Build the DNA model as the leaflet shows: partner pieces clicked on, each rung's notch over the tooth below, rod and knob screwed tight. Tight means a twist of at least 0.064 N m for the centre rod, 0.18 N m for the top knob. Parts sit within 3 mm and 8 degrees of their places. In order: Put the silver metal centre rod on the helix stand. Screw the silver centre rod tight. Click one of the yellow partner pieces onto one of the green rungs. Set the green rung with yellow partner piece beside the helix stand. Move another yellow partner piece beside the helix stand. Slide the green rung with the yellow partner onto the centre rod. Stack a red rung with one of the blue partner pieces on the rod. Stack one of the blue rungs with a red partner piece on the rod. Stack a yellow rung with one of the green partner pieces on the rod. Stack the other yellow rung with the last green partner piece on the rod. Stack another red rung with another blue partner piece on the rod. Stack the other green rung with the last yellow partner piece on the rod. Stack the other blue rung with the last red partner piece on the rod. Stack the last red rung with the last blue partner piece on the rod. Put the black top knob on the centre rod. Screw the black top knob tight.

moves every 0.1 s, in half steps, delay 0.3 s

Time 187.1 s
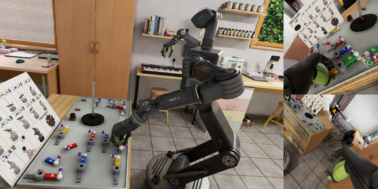C522 R564558635501600499405500469032t515523624i524570626m506570625r490540566l479539560e654540647 L492622414499600501599501511011t515468624i524443625m507443625r490458556l478458550e581538398

L446478470500528502500e472526497
L448480469500530502500e476544496
L464496454500534500500e478558497
L481514442500538500500e479566501
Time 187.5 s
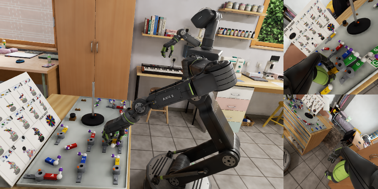C522 R564558635501600499405500469032t515523624i524570626m506570625r490540566l479539560e654540647 L483618410500600500600500490011t515468624i524443625m507443625r490458556l478458550e572533398

L491524446500540502500
L496528468500536502500
L497524487498528501500
L499516498
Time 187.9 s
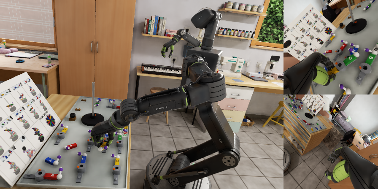C522 R564558635500600499405500469032t515523624i524570626m506570625r490540566l479539560e654541647 L475618400499600501594501466011t515468624i524443625m507443625r490458556l478458550e567545398

L500508502
L500502502500500500500
hold
hold
